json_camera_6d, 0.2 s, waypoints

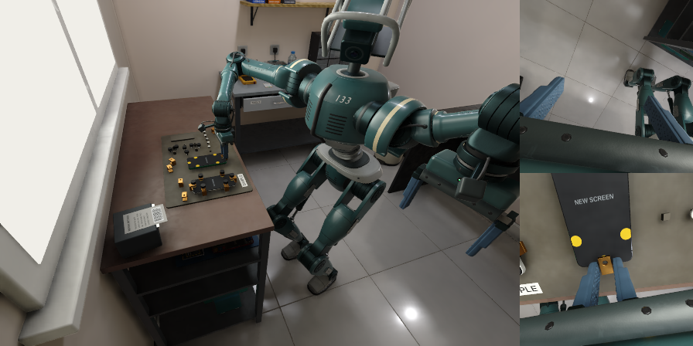R -153 -83 1078, -4 78 62, -40 -58 71, 20. L 315 89 440, -4 78 62, -54 -54 64, 110. Base. Camera 649, 4 -78 -62
{"right": {"position": [-0.153, -0.083, 1.078], "rotation": [-0.914, 0.223, -0.339, -0.404, -0.582, 0.706], "gripper": 0.020}, "left": {"position": [0.315, 0.089, 0.440], "rotation": [-0.841, 0.311, -0.443, -0.540, -0.541, 0.645], "gripper": 0.110}, "base": [0.000, 0.000, 0.000]}

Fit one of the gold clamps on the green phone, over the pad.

{"right": {"position": [-0.153, -0.083, 1.078], "rotation": [-0.914, 0.222, -0.339, -0.404, -0.582, 0.706], "gripper": 0.030}, "left": {"position": [0.315, 0.089, 0.439], "rotation": [-0.841, 0.311, -0.443, -0.540, -0.541, 0.645], "gripper": 0.110}, "base": [0.000, 0.000, 0.000]}
